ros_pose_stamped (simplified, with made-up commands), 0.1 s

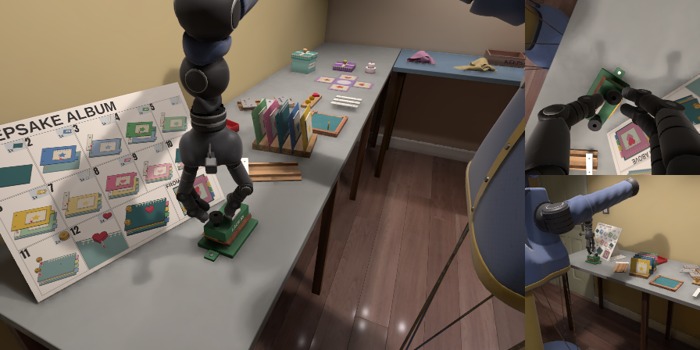R 605 117 100, 0 -1 -100, 87 49 0, 29, tips 0 -26 177, 15 25 178, -15 25 178. Base. Camera 303 552 509, 36 -77 -54, -90 -43 1
pose: {position: {x: 0.6049, y: 0.1172, z: 0.1000}, orientation: {x: 0.505, y: 0.863, z: -0.003, w: 0.001}}
gripper: {position: 0.0287}
thumb: {thumb_x: 0.0000, thumb_y: -0.0265, thumb_z: 0.1765}
index: {index_x: 0.0152, index_y: 0.0248, index_z: 0.1776}
middle: {middle_x: -0.0152, middle_y: 0.0248, middle_z: 0.1776}
base: {forward: 0.0000, left: 0.0000, turn_left: 0.000}

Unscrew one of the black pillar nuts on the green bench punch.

pose: {position: {x: 0.6050, y: 0.1174, z: 0.0940}, orientation: {x: 0.506, y: 0.862, z: -0.002, w: 0.001}}
gripper: {position: 0.0206}
thumb: {thumb_x: 0.0000, thumb_y: -0.0215, thumb_z: 0.1765}
index: {index_x: 0.0152, index_y: 0.0208, index_z: 0.1776}
middle: {middle_x: -0.0152, middle_y: 0.0208, middle_z: 0.1776}
